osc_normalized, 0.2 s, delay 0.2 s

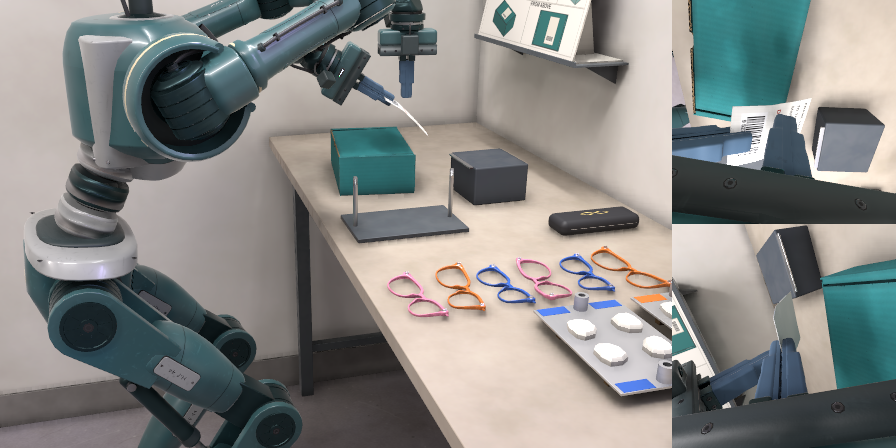R 492 24 185, 80 -30 -52, -49 18 -85, 0. L 540 34 192, 0 -2 -100, 94 -34 0, 0. Base. Camera -179 -1276 484, 37 86 -36, 92 -40 -1

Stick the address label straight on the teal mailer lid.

[-0.045, 0.129, -0.083, 0.000, -0.002, 0.005, 1.00, 0.000, 0.000, 0.000, 0.000, 0.000, 0.000, 1.00, 0.000, 0.000, 0.000]
